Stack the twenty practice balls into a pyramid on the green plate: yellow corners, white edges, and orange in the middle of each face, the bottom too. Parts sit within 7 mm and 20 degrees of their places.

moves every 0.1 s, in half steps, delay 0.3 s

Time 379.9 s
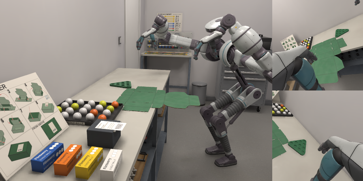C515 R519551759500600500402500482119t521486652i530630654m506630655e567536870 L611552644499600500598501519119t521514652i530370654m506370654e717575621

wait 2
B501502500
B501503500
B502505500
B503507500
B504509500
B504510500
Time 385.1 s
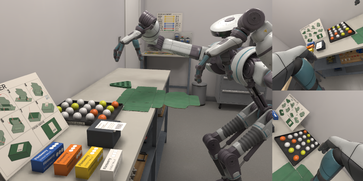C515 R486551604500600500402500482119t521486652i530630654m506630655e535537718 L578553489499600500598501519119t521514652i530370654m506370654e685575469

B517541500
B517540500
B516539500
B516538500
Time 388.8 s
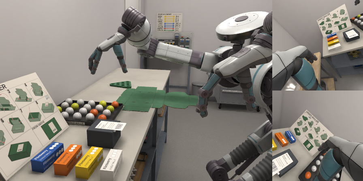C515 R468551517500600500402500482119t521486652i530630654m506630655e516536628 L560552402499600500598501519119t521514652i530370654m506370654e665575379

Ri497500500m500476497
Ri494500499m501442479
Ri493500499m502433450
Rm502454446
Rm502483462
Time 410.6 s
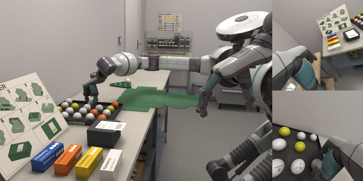C515 R432611585500600500424500565021t521529653i522586654m509554588e524565658 L559553402499600500598501519119t521514652i530370654m506370654e665575379

R528470605500514500500m500500496e544486566
R528478609500516500500e548492567
R528484609500516498500e552494567
R528486609500516498500m500501498e552494563
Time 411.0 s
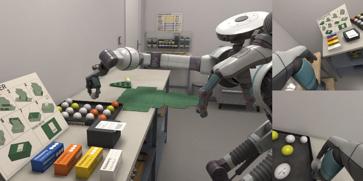C515 R436602597500600500427500569021t522529653i522586654m509554583e529561666 L559553401499600500598501519119t521514652i530370654m506370654e665575379

R528488609500516500500e554496561
R528490611500516500500e553498557
R528492611500514498500e553498553
R528494611502514498500e555500551
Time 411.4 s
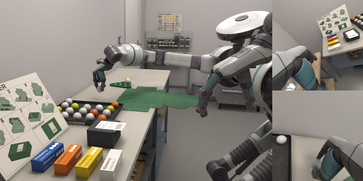C515 R442598619500600500435500576021t522529653i522586654m509554580e540559680 L559553402499600500598501519119t521514652i530370654m506370654e666575379

R528492609502516500500e556498547
R530496609500516500500e556500545
R530496609500516500500e558500544
R530498611500516498500e558500542
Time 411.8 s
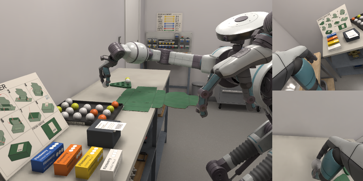C515 R447596641500600500443500582021t522529653i522586654m509555579e551559691 L559552402499600500598501519119t521514652i530370654m506370654e665575379

R528498611500516500500e557498537
R528500611502514500500e557500536
R528500609502514500500e553502531
R528500609500516500500e552500529
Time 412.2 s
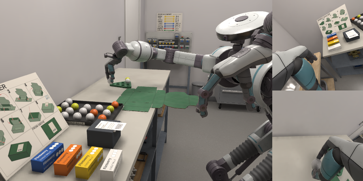C515 R453596663500600500453500588021t522529653i522586654m509555579e563559700 L559552402499600500598501519119t521514652i530370654m506370654e665575379

R528504611500516500500
R530504611502516500500
R530504609502514500500
R528506609500514500500
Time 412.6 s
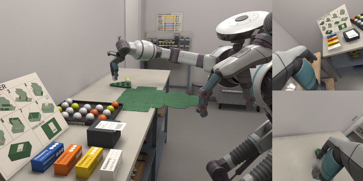C515 R459596686500600500463500593021t522529653i522586654m509555579e574559707 L560552402499600500598501519119t521514652i530370654m506370654e665575379

R528508609500516500500
R526510603502516500500
R522512588502514500500
R518516566502512500500
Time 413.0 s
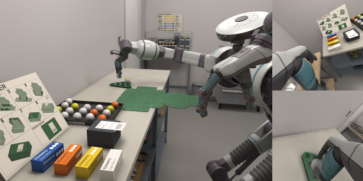C515 R465597708500600500472500596021t522529653i522586654m509555579e583560712 L559552402499600500598501519119t521514652i530370654m506370654e665575379

R510514541500510500500
R504506518
hold
R500500498502500500500
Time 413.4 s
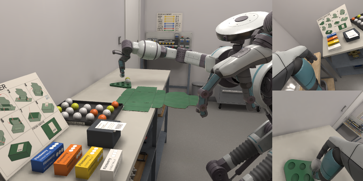C515 R470599726500600500482500598021t522529653i522586654m509555579e589560714 L559552402499600500598501519119t521514652i530370654m506370654e665575379

hold
R500504500
R496520500
R494540497t501507499i501493499
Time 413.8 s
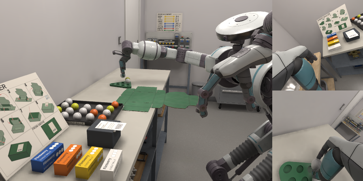C515 R471600728500600500485500599021t522529653i522586654m509555579e589560714 L559552402499600500598501519119t521514652i530370654m506370654e665575379

R496546498t500502500i500498500
R500540500t500499500i500501500
R504526500
R504518500t500499500i500501500
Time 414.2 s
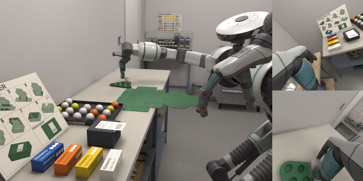C515 R470604728500600500485500599021t522529653i522586654m509555579e589561714 L560552402499600500598501519119t521514652i530370654m506370654e665575379

Rt500499500i500501500m500500501
Rt500496500i499503500
Ri499504500
R500498500i500503500m500500501
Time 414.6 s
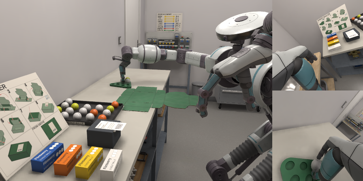C515 R470610728500600501485499599023t521528653i522588654m509555579e590562714 L559552402499600500598501519119t521514652i530370654m506370654e665575379

R500486498m500499506
R501470494t500499500i500501500m500500507
R497454472m500500508
R491448443500496500500t500499500m499500507e482490494
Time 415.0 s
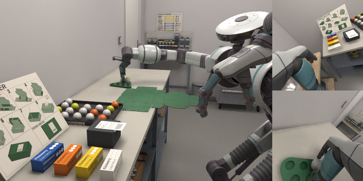C515 R470611728500600500485500599029t521525653i522592655m509555580e590562714 L559552402499600500598501519119t521514652i530370654m506370654e665575379

R484452410500494500500e473488491
R482464392500492500500m500500503
R483476382500492498500
R483484382500490498500m500500501
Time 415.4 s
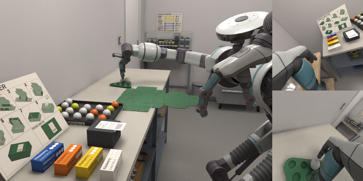C515 R470603723500600500484500599029t521524653i522593655m509554589e588561713 L560552402499600500598501519119t521514652i530370654m506370654e665574379

R481490380500490498500
R481492380498490498500e448496475
R481492378498492500500e445496471
R481494380498492500500e443498468
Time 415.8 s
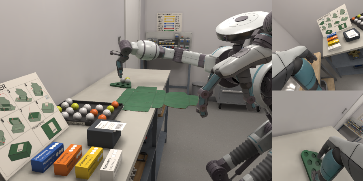C515 R466597700499600501478499598030t521524653i522593655m509554592e581560710 L559552401499600500598501519119t521514652i530370654m506370654e665574379

R483498380500492498500e439498464
R481500380500490498500e439498462
R481498380498490500500e436498456
R481502380498490500500e434500452
